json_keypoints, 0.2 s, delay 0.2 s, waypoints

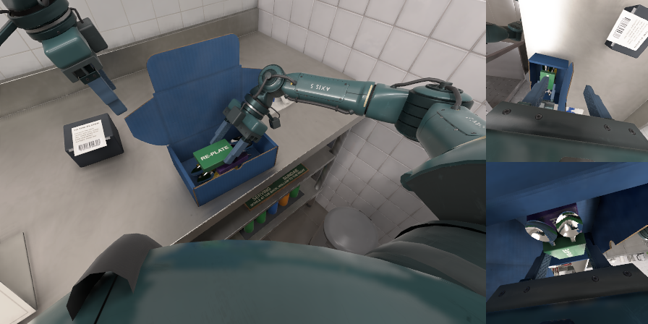R 477 -142 72, -11 71 -69, -99 -15 1, 63. L 516 41 263, 4 -20 -98, 99 16 1, 68. Base. Head -24 51. Camera 99 -31 508, 57 -26 -78, -41 -91 0
{"right": {"points": [490.0, -227.2, 155.4, 517.9, -135.5, 72.0, 435.3, -147.8, 72.6]}, "left": {"points": [511.5, 64.8, 380.6, 559.7, 47.9, 263.5, 473.1, 34.2, 262.6]}, "base": [0.0, 0.0, 0.000], "head": [-0.422, 0.893]}

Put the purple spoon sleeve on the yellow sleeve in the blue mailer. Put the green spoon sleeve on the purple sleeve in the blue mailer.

{"right": {"points": [488.6, -227.0, 135.7, 517.0, -136.1, 52.1, 436.1, -147.2, 52.4]}, "left": {"points": [521.2, 66.8, 387.4, 566.3, 54.1, 269.6, 485.7, 41.3, 268.5]}, "base": [-0.1, 0.3, 0.000]}
